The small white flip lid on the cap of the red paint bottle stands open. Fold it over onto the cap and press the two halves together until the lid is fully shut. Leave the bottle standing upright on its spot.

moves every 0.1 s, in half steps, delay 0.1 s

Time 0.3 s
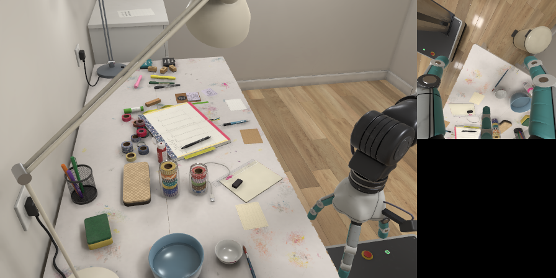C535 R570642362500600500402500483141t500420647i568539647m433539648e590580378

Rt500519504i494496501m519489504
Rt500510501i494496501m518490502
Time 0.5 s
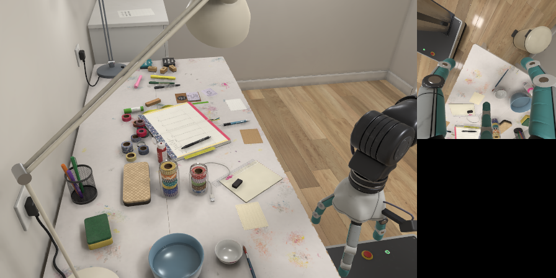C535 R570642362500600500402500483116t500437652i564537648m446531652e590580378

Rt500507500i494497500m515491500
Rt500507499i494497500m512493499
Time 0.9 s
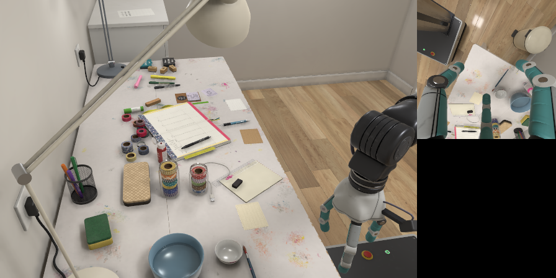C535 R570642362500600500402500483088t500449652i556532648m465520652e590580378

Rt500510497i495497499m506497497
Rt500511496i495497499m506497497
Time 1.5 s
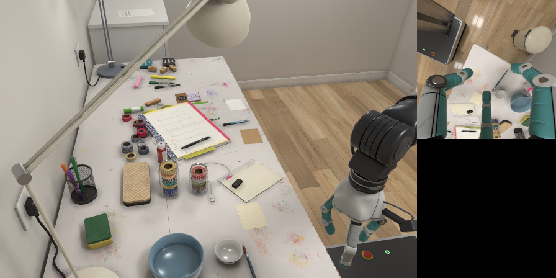C535 R570642362500600500402500483066t500464647i549528647m473516647e590580378

R498500537493512497500
R495498556489520494500
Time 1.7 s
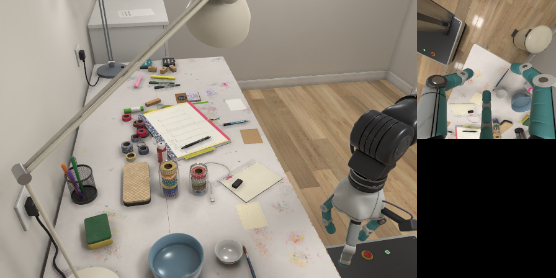C535 R570642365501600499401501485066t500464646i549528647m474515647e590580382

R491498570487528492500
R486496577487530492500
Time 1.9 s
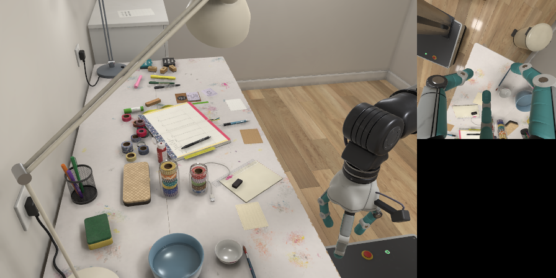C535 R570642370503600494400503493065t500464646i549528647m474515647e588580390

R483496580485532492500
R479496579485532492500
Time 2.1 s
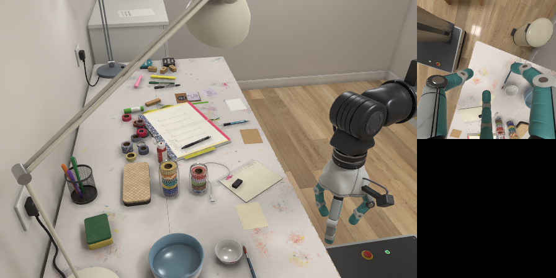C535 R568641378505599489400505504065t500464646i549528647m474515647e587580400

R474494577485534492500
R470492576485534494500
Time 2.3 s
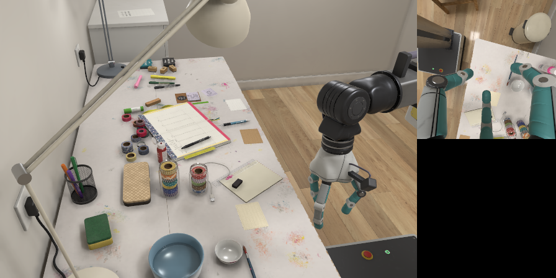C535 R566641386506598483402509515065t500464646i549528647m474515647e584580409

R466492577485534494500
R460490576485532494500
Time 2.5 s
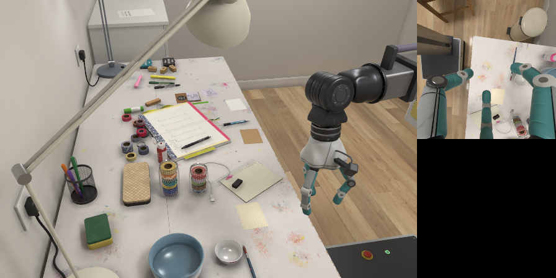C535 R562640394506597476404512526065t500464646i549528647m474515647e582580419

R455490574485532494500
R452488575483532495500
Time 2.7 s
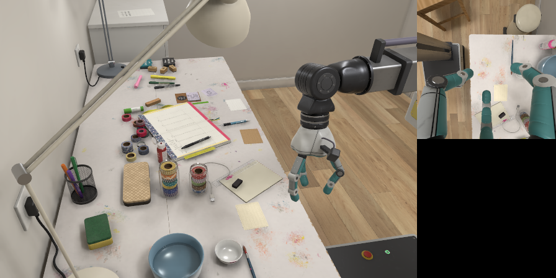C535 R558639401505595470408516536065t500464646i549528647m474515647e578580428

R450488575483532495500
R446486576483532497500
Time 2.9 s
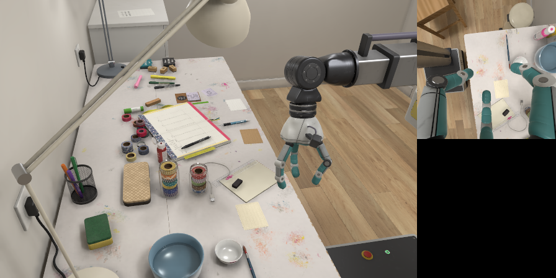C535 R553638408503593464413521545065t500464646i549528647m474515647e575580437

R441486575483532497500
R439484575483532497500
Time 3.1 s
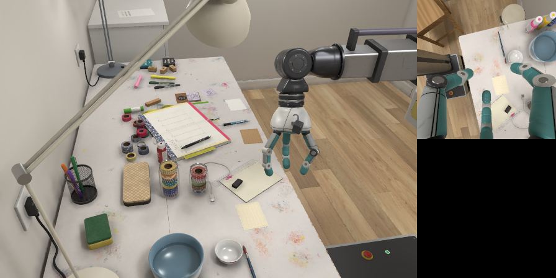C535 R547636416500591458419525553065t500464646i549528647m474515647e571580446

R435484576483530497500
R432484578483528497500
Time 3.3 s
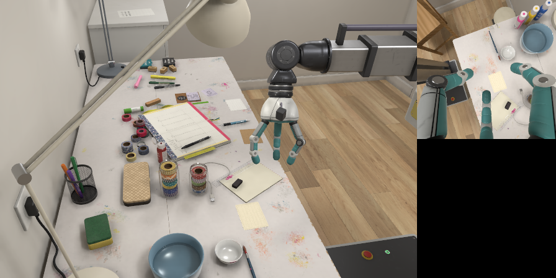C535 R540635423497588453426529560065t500464646i549528647m474515647e567580455

R430482578483528497500
R428482579483526497500
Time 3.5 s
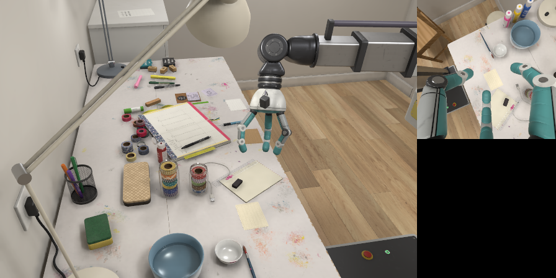C535 R533633431493585448433534565065t500464646i549528647m474515647e561580464

R426480579482526499500
R422478580482526499500
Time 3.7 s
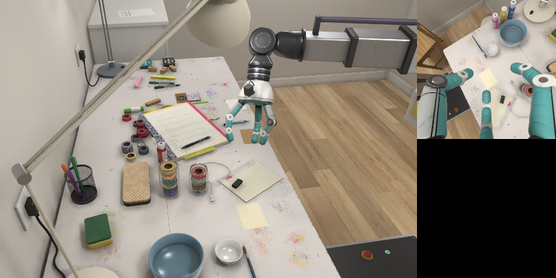C535 R526631439489582444439539569065t500464646i549528647m474515647e556580473

R422478582482524499500
R420478582482522499500
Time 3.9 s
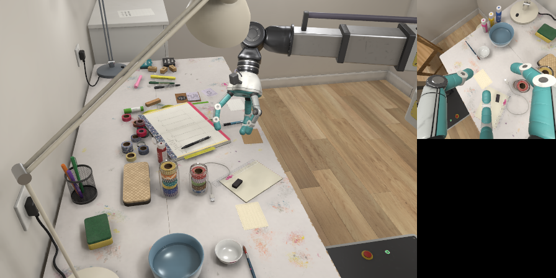C535 R517629447484578440446544572065t500464646i549528647m474515647e550580482

R418476582482522499500
R418476582482522499500
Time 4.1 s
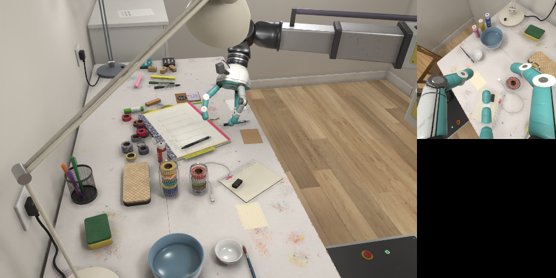C535 R509626455480574436452549572065t500464646i549528647m474515647e544580491

R416476583482522499500
R414474583482520499500
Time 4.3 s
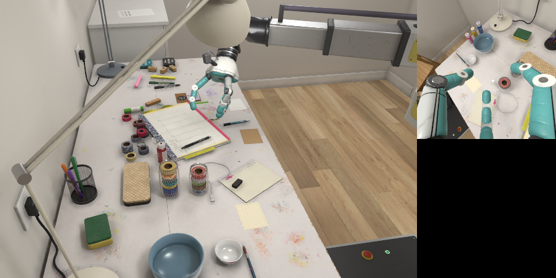C535 R500624463476570433458554573065t500464646i549528647m474515647e538580500

R414474583482518501500
R412472583482518501500
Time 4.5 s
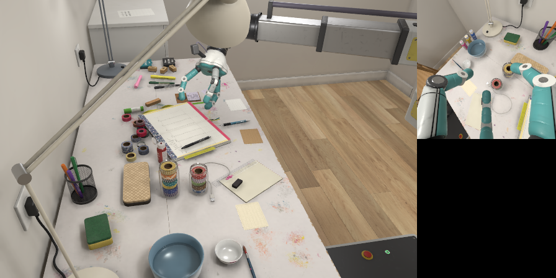C535 R491621471471566430463559571065t500464646i549528647m474515647e531580509

R413472585480518499500
R411470586480516499500
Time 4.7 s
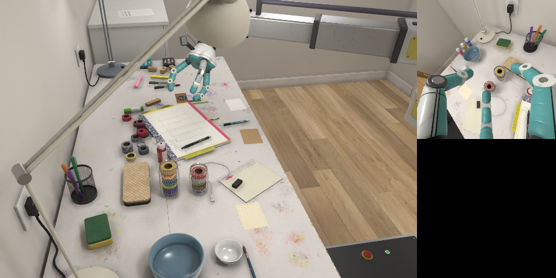C535 R482618480467561428467564570065t500464646i549528647m474515647e525580518

R412470583482516501500
R420472578482514501500
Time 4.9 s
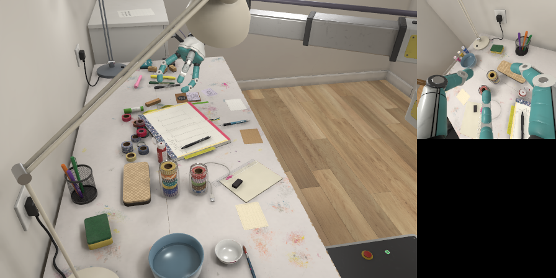C535 R473615488463556426471569566065t500464646i549528647m474515647e517580527

R428474569484512501500
R440478556488510500500
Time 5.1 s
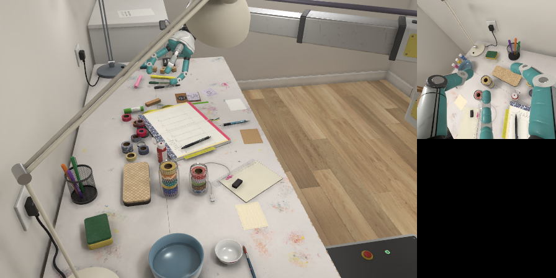C535 R465612496460552424474573563065t500464646i549528647m474515647e511580535

R456484542490508502500
R477490522
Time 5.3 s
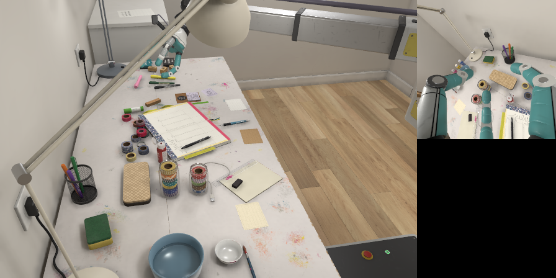C535 R458610501457549424477575561065t500464646i549528647m474515647e508580539

hold
hold
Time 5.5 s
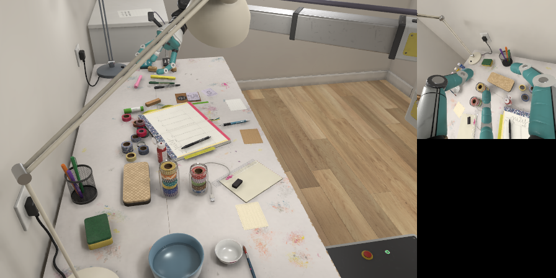C535 R456610503456547423477576560065t500464646i549528647m474515647e507581541

hold
hold
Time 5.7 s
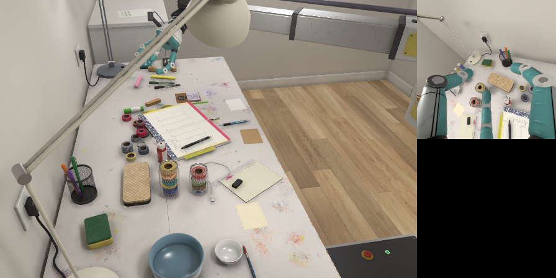C535 R457609503456547423476576560065t500464646i549528647m474515647e507581541

hold
R502506500
R500514500e498514500
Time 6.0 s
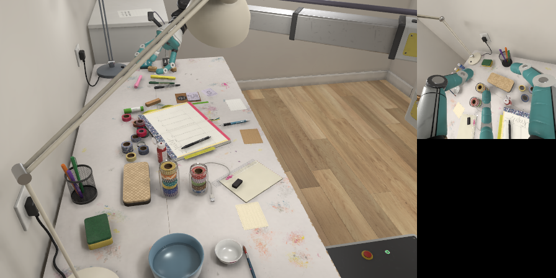C535 R457610503456547423476576560065t500464646i549528647m474515647e507581540

R500526500e498526500
R500536500e498536500
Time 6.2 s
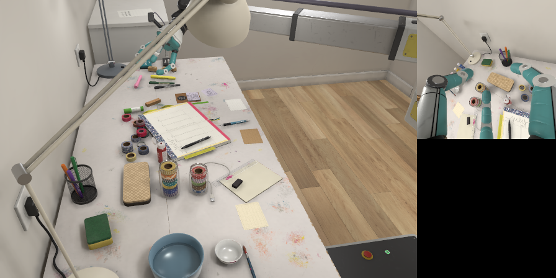C535 R457611503456547423477576560065t500464646i549528647m474515647e507583540

R500548500e498544498
R500556500e498548498
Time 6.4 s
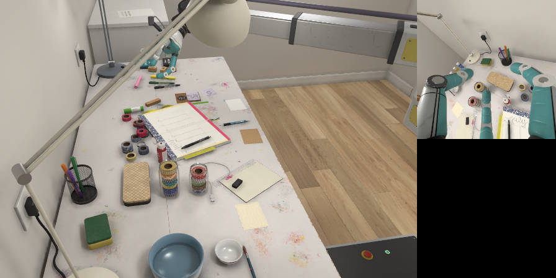C535 R457615503456547424477576560065t500464646i549528647m474515647e507588540

R500560500e497548496
R502558500498500500500e498548498
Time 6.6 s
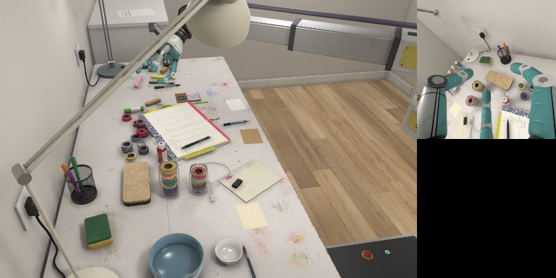C535 R457621503456548424477576561065t500464646i549528647m474515647e507593540

R500556500e498548498
R500554500e498548500
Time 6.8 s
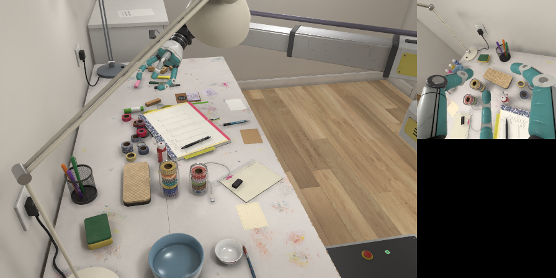C535 R457626503457549424477575562065t500464646i549528647m474515647e507598540

R500552500e498548500
R502552500e500548500
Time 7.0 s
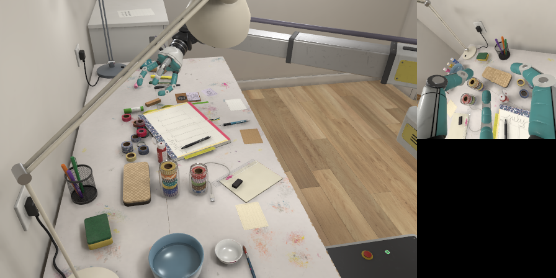C535 R457632503457549424478575562065t500464646i549528647m474515647e507603540

R500552500e500548500
R500554500e498548500
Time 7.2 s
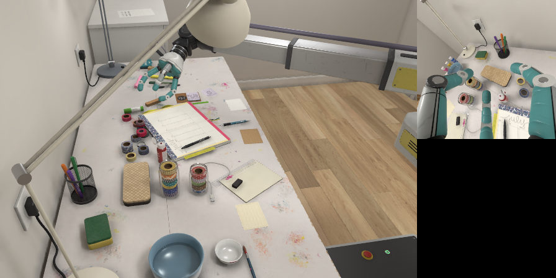C535 R457638503457549424477576561065t500464646i549528647m474515647e507608540

R500554500e498548500
R500552500e500548500
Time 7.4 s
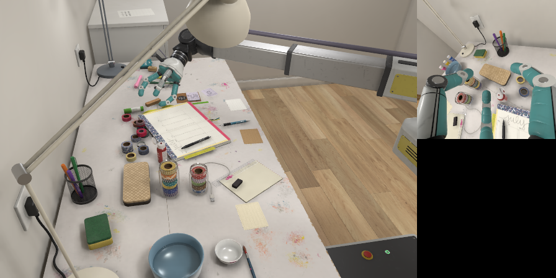C535 R457641503457549424477576562065t500464646i549528647m474515647e507613540

R500554500e498548500
R500552500e500548500
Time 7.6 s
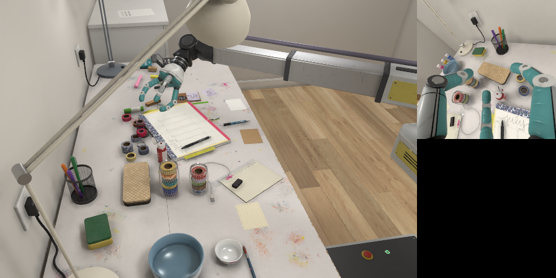C535 R457646503457549424477576561065t500464646i549528647m474515647e507618540

R502554500e500548500
R502552500e500548500
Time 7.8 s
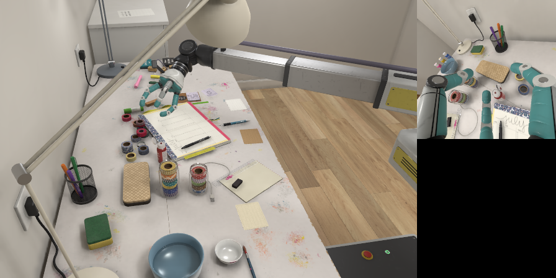C535 R457651503457549424477576561065t500464646i549528647m474515647e507623540

R500554500e498548500
R500552500e498548500
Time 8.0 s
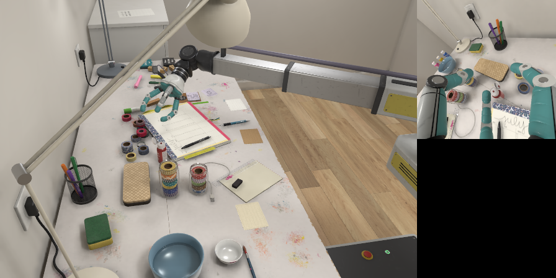C535 R457656503457549424477576561065t500464646i549528647m474515647e507628540

R500550500e498548502
R500542500e501548504
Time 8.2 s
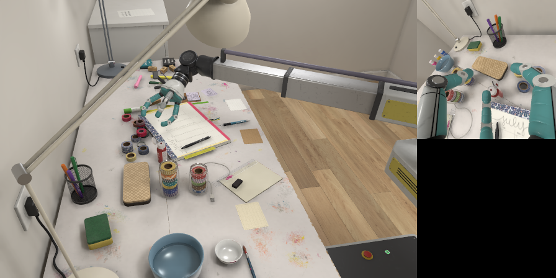C535 R457661503457549424477576561065t500464646i549528647m474515647e507633540

R500532500e501538504
R500520500e500522502
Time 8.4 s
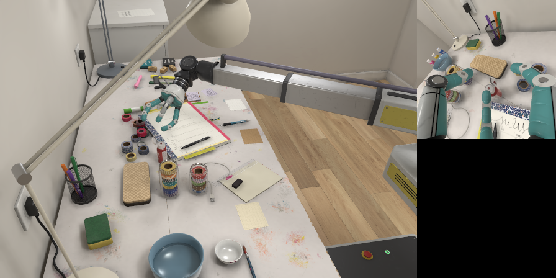C535 R457666503456547424477576560065t500464646i549528647m474515647e507637540

hold
hold
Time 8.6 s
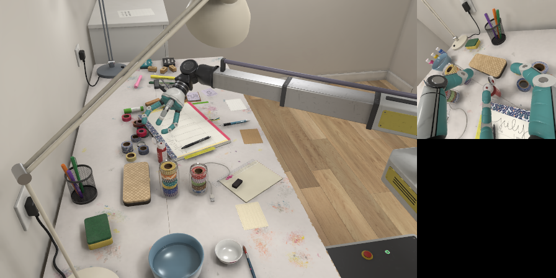C535 R457667503456547423477576560065t500464646i549528647m474515647e507638540

hold
hold
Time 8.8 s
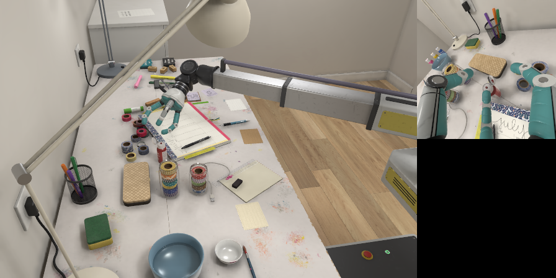C535 R457667503456547423477576560065t500464646i549528647m474515647e507638540

R504502497
R516514485508500497500
R526526471513498492500
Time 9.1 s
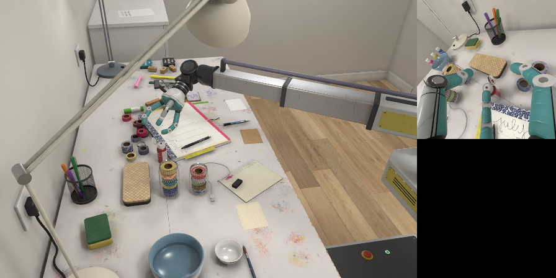C535 R457667503456548424477576561065t500464646i549528647m474515647e508638539

R524534462516498489500
R515534465516500489500
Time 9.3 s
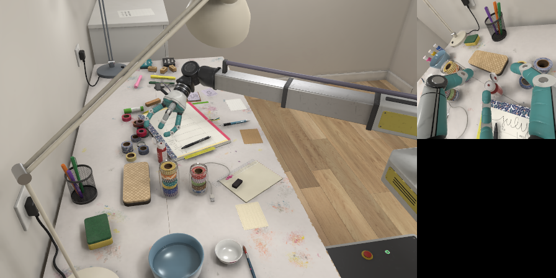C535 R460671499459553426479574564065t500464646i549528647m474515647e509638534

R501528471515500491500
R495518481511500494500
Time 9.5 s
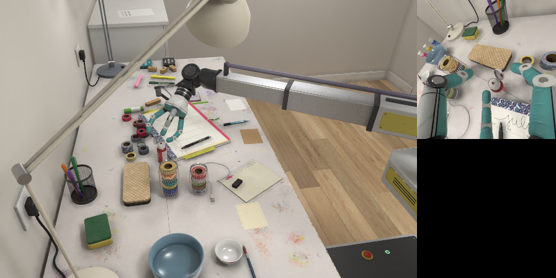C535 R461674496460559429482570569065t500464646i549528647m474515647e509638530

R490510487
R493504495
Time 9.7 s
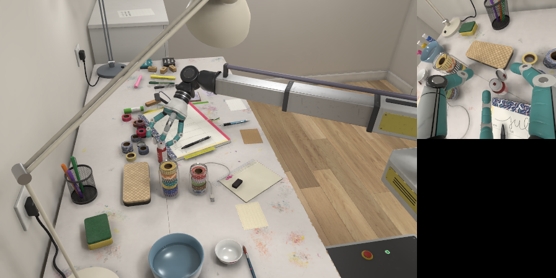C535 R460676494461562431483568571065t500464646i549528647m474515647e508638528

R496502499502500500500
hold
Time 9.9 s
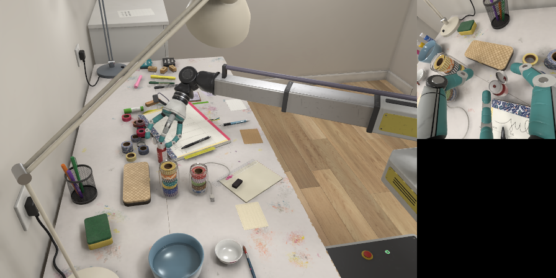C535 R460676494462562432483568571065t500464646i549528647m474515647e507638527

hold
hold
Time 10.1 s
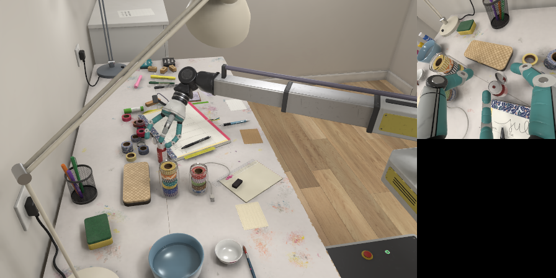C535 R460676494462562432483568572065t500464646i549528647m474515647e507638527

Ri484491500
Ri489494503
Ri493496504
